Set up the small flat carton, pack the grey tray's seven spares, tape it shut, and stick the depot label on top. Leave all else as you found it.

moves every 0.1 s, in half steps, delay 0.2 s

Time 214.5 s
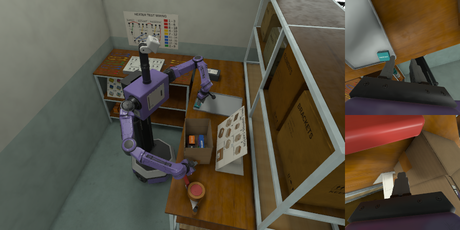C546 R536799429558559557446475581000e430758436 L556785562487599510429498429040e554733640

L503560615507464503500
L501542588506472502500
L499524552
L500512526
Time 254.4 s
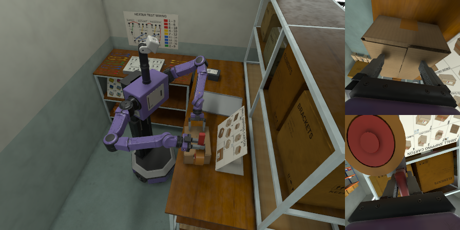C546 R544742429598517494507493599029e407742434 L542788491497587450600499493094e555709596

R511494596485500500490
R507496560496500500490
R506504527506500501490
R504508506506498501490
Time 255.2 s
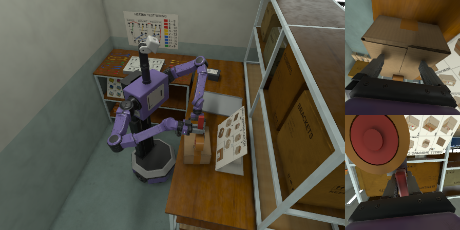C546 R545739453598516491507514599026e412744433 L542788492497586450600500493094e556710596

R503508497
hold
hold
R503508503497500503500 L503490499494508499460
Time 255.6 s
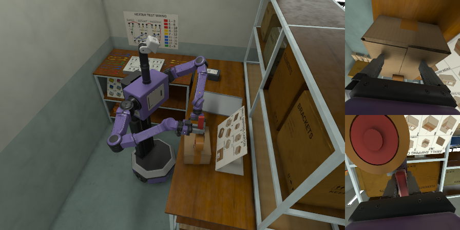C546 R545739453598516492506513599026e412744433 L542788492497586450600500493094e556710596

R502508510492502503500 L507474499487516501460
R503508519486502503500 L524464495477526503460
R504508526481502503500 L546464489469532506460
R503510528481500505500 L568478484466536509460
R505510528481500505500 L583492479463536510460
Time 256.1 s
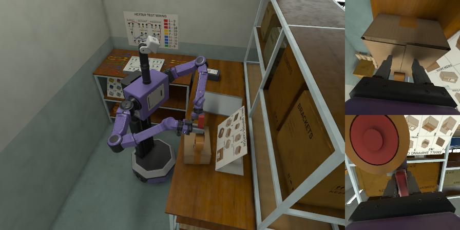C546 R546739454598516491507515599026e413744433 L542785491493584446599500487054e557712600

R506512527481500505500 L580508482465536511482
R505512528480500502500 L566516487464536513500
R503512528480500502500 L543524492463536515500
R503514528481500503500 L523526497465536515500
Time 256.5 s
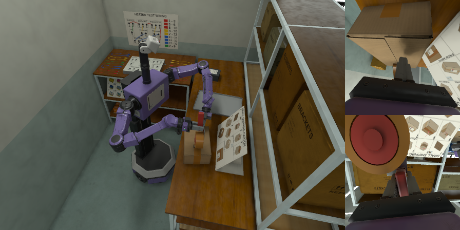C546 R546739459598516489507525596026e415744433 L553783489477572434595501468000e562728607

R504514530483500504500 L510526498467536516500
R505514539484500502500 L503522499469534517500
R507514560486500503500
R507514584486500503500 L500510500488514508500
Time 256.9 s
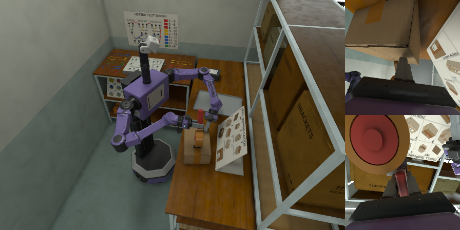C546 R546740464598515487506536593026e418744433 L558786488459557429587501450000e564743608

R512518612483500504500e586516509
R514520633481500503500
R515522646479500504500
R515524651479500504500
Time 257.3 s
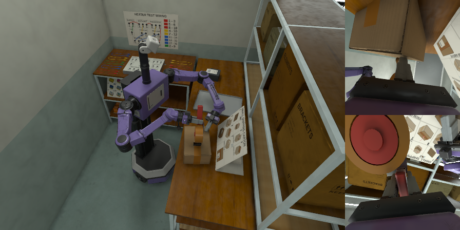C546 R547741475598515485506545589026e426744434 L558787488448547428581500441000e564750607

R515524652479500504500
R515526652479500504500e641518568
R514526650479498504500e636520583
R513528645479498504500e626526592
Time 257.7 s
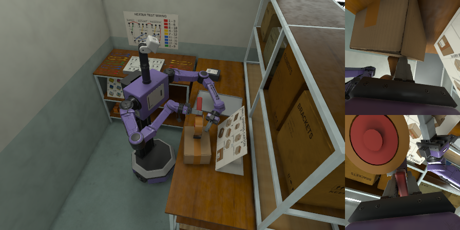C546 R548744497598513483506557582026e446746439 L558787488448546428581500441000e564750607

R512528638480498502500
R512528629480500502500
R510530618479500504500
R510530602481500503500
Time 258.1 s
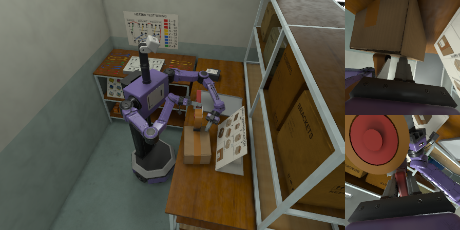C546 R550747520598512482505568573026e466748452 L558787488448546428581500441000e564750607

R507534575486500503500
R504536545492498503500
R501530507
R500524480 L499510497503500499500
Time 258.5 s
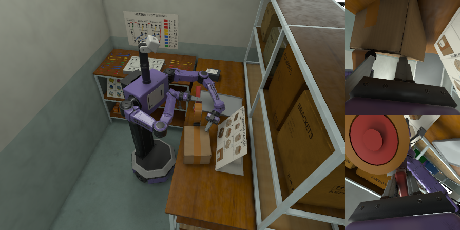C546 R551751537597511480505577564026e478750466 L558787488448546428581500441000e564750607

R499528471496500500500
R500538476
R501548478494502499500e491518492
R501546478496502500500
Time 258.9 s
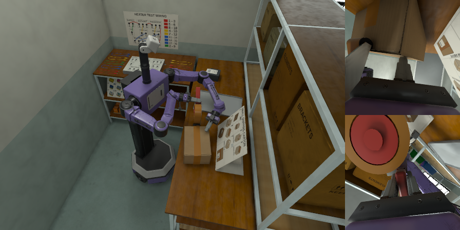C546 R551756537598512481503576565026e478751466 L558787488448546428581500441000e564750607

R501524468507502499500
R498494455519502497500
R498474445528502497500
R498466445529502498500
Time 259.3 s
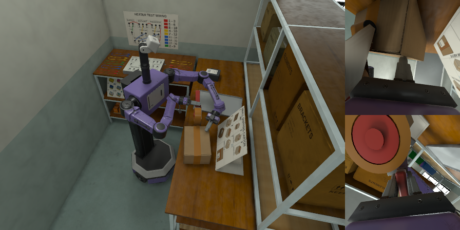C546 R551763535598512482504574567027e476754464 L559787488448546428581500441000e564750607

R499474456519502497500
hold
hold
hold
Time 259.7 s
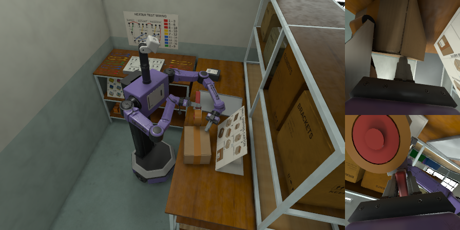C546 R551759529598514484504560580027e470754457 L558787488448546428581500441000e564750607

hold
hold
R504490515
R506478535494502499500
